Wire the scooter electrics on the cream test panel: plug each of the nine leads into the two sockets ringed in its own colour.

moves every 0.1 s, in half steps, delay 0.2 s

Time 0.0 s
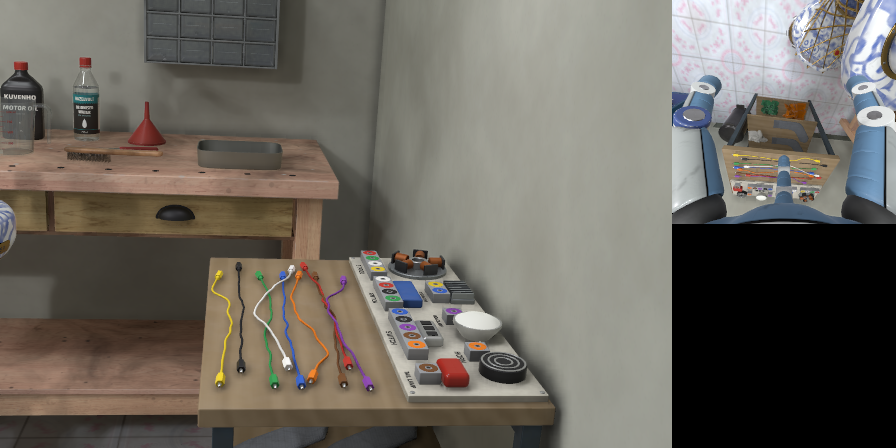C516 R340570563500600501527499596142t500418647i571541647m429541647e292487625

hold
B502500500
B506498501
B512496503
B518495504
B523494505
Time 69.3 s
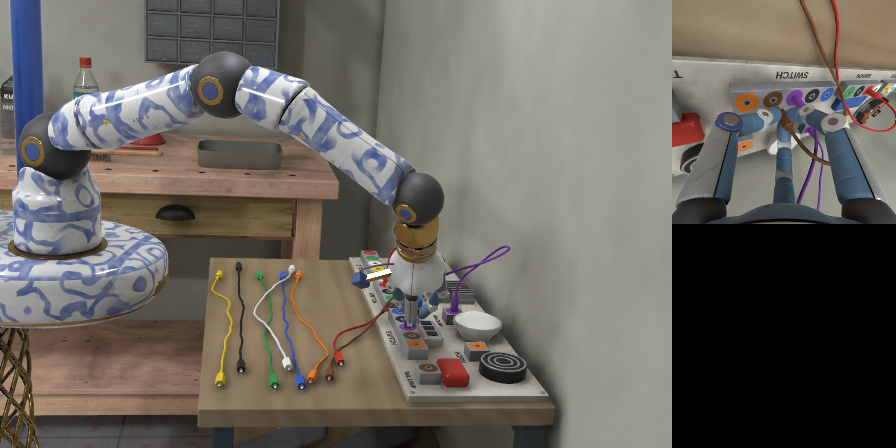C516 R537624563511587548520451585007t500488645i510506645m491506645e460538556

Rt501507496
Rt501507497
Rt501507497i471494481
Rt501507497
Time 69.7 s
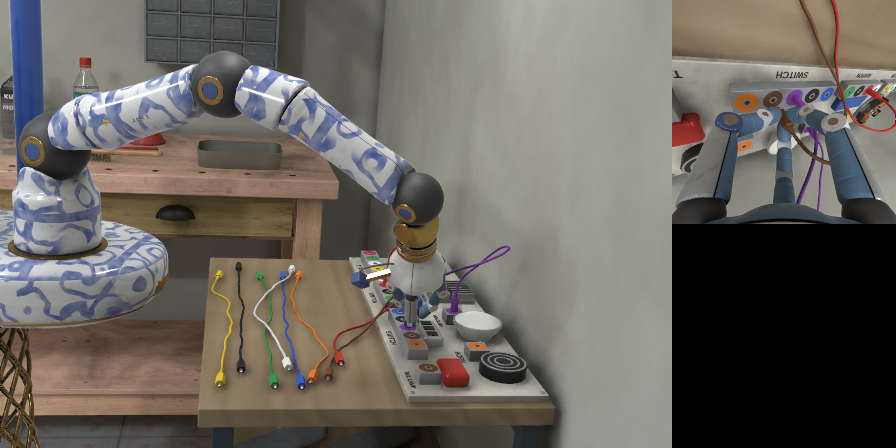C516 R537624563511587548520451585007t500488644i510506645m491506645e460538556

Rt501507497
Rt501507497
Rt501507497
Rt501506497
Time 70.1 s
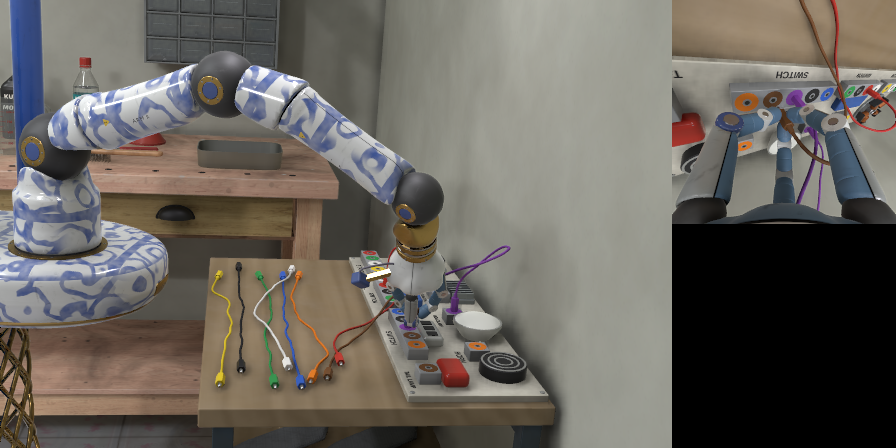C516 R537624563511587548520451585007t500488645i510506645m491506645e460538556

Rt501506497
Rt501506497
Rt501506497
R498504499497500501500t501506497
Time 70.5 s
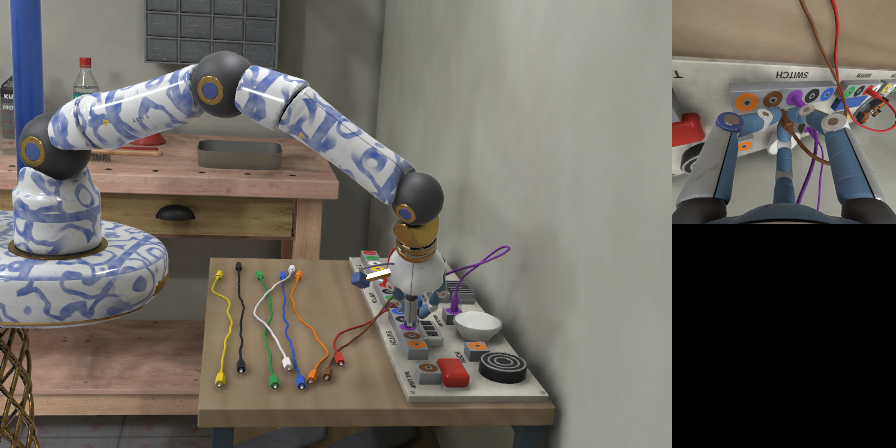C516 R537624563511587548520451585007t500488645i510506645m491506645e460538556

R495512497492500505500t501506497
R495516497490500505500t501506497
R500514500t501506497
R503510502t501506497
R503508502t501506497
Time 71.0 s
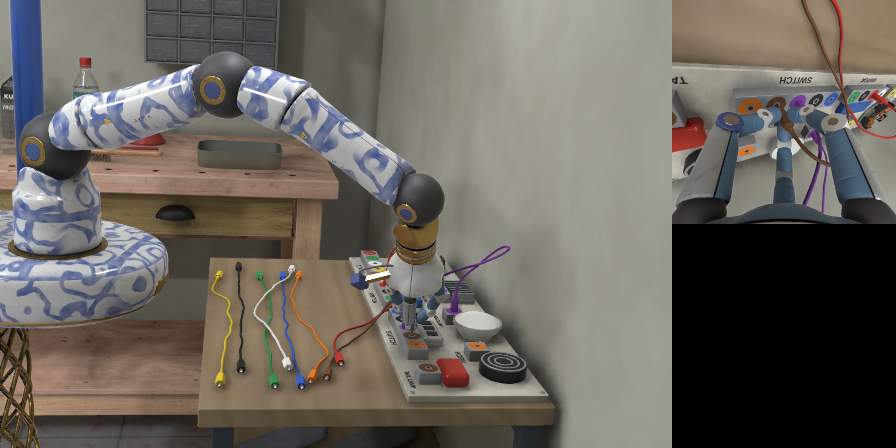C516 R537627563509590543521456587007t500488645i510506645m491506645e461538558

R502508501t501506497i471494481
R500512500t501506497m529491479
R500514500t501506497i472495482
Rt501506497i472494482
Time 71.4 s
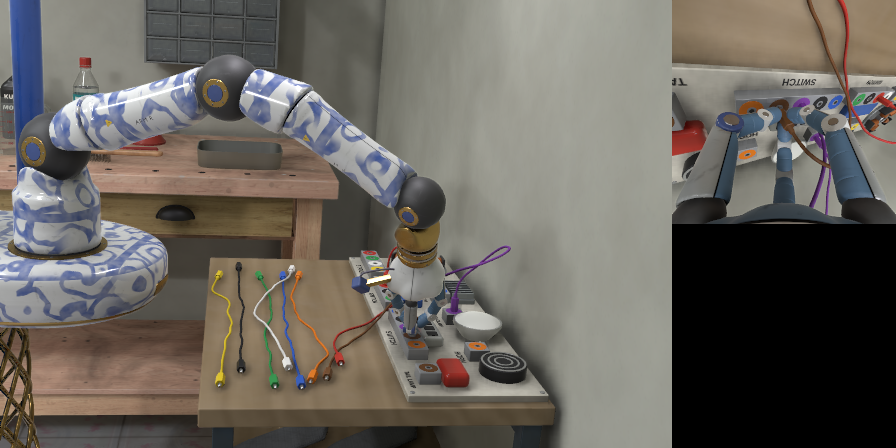C516 R537628563509590543521456587007t500488644i510507645m491506645e461539558

Rt501505497i472493481
Rt501505498i472492481
Rt501505498
Rt501509495i466486470m534487471
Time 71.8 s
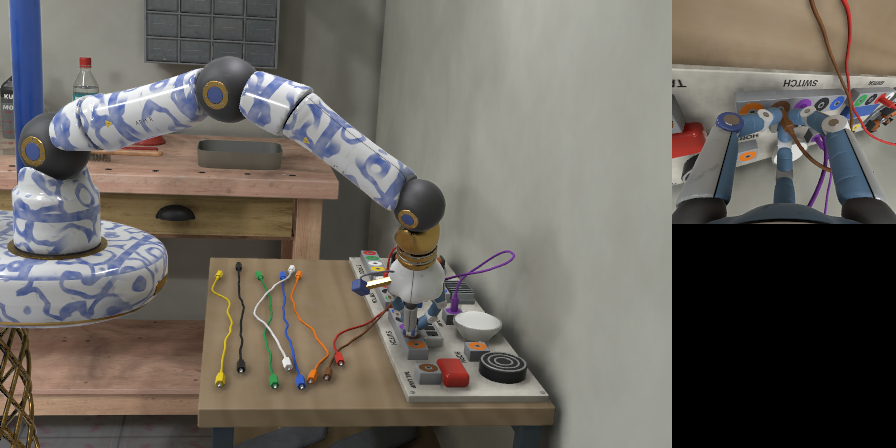C516 R537629563509590543521456587007t500489644i509509644m491507645e461540558

R500512500t501514492i462483463m538484464
R502518501t501515491m538484463
R501522503t501514492i465485469m538485465
R497524505t501514492i467486472
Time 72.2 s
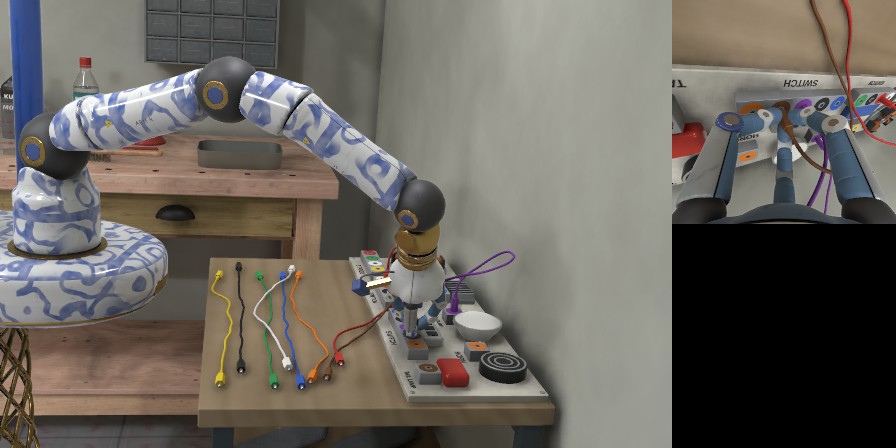C516 R538629563509590543521456587006t500489643i507508643m491506644e462540558

R496522502t500522485i472478473m533480470
hold
R498520503
hold
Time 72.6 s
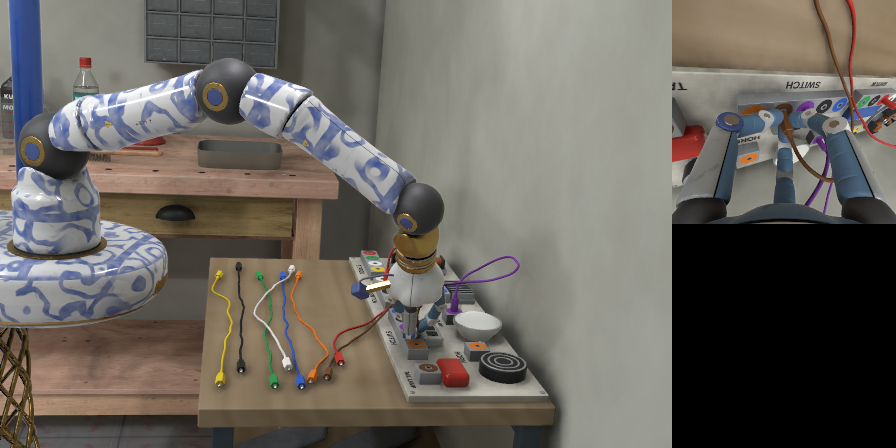C516 R537630563509590543521456587006t500491642i506510643m490507645e462540558

R500520504
hold
hold
R499512502
R500504500t500516491i477483482m527484479
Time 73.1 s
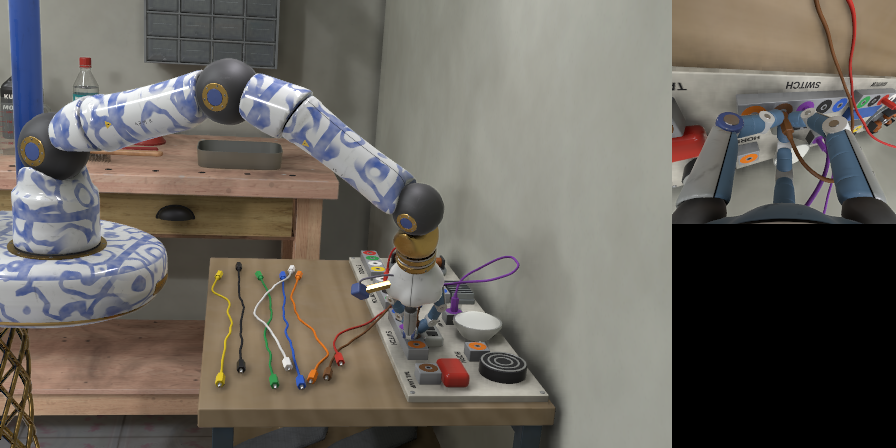C516 R537630563509590543521456587006t500491642i506510643m490506645e462541558

R500504500t500506497i491493495m510494494
R500502500t500500499i500501500m500501500
R499492502
R500482504t500497502i501494500m505497498
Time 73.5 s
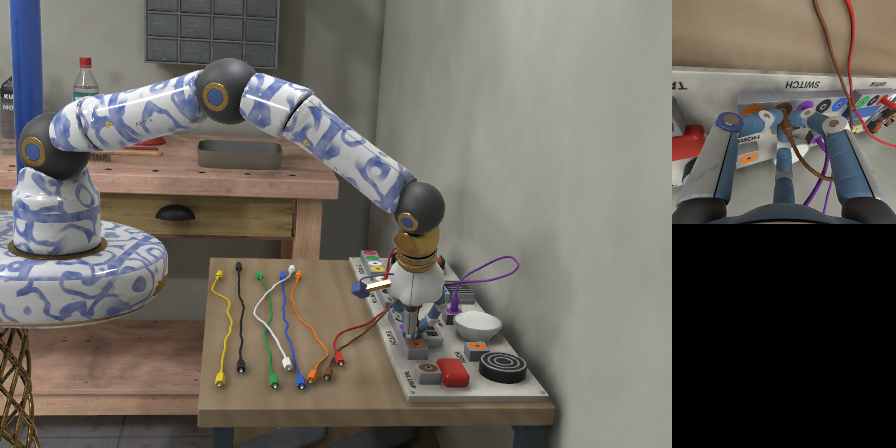C516 R537630563509590543521456587008t500490643i507510644m489507646e462540558

R500484504t500509497i485485490m520488487
R499492502t500521488i473479476m531481474
R500496500t500527482i468482471m532482471
R500496500t500527481i469484472
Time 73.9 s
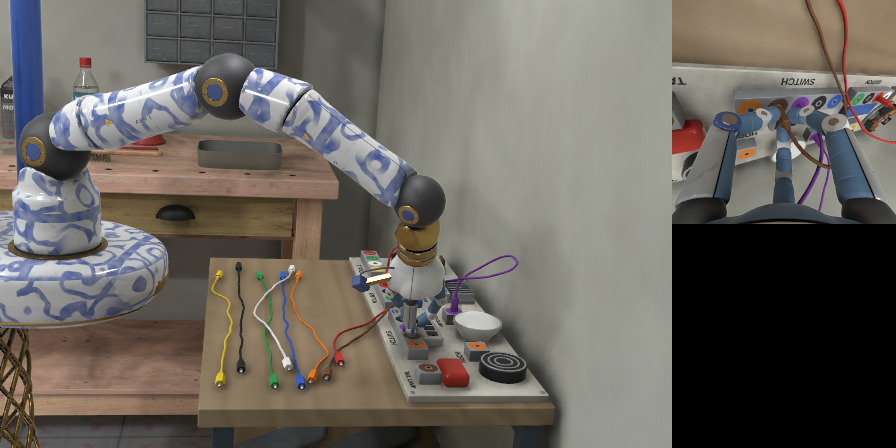C516 R537627563509590543521456587007t500487645i508506644m491504645e461539558

hold
hold
R500502500t500525483
R500508500
